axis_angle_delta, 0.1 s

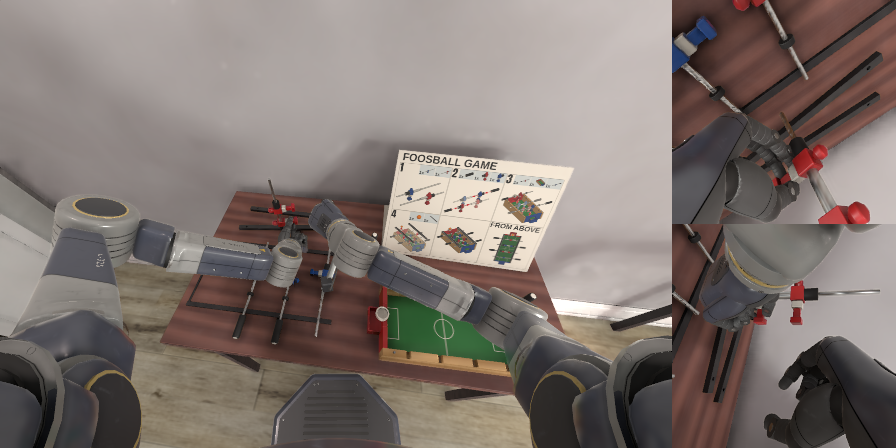R 521 6 169, 65 -30 -69, 50 86 10, 17, tips 15 25 124, 15 69 125, 6 43 75, -10 40 66, -22 39 60. L 561 134 107, 100 0 -3, 3 -7 100, 8, tips 15 -35 123, 24 -59 125, 6 -57 124, -10 -41 59, -20 -38 54. Base. Head 0 53. Camera 108 0 701, 60 0 -80, 0 -100 0

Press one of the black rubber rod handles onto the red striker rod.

right position: 0.5 -3.0 -2.4; rotation: 0.27 0.44 -0.86 9.3; gripper: 1.7; thumb: 0.0 0.0 0.0; index: 0.0 0.0 0.0; middle: 0.0 0.0 0.0; ring: 0.0 0.0 0.0; little: 0.0 0.0 0.0
left position: -0.1 0.6 0.7; gripper: 0.0; thumb: 0.3 -2.2 -0.9; index: -0.3 1.3 -0.5; middle: -0.1 1.0 -0.5; ring: 0.0 0.1 0.0; little: 0.1 -0.1 0.0
base: 0.0 0.0 0.0
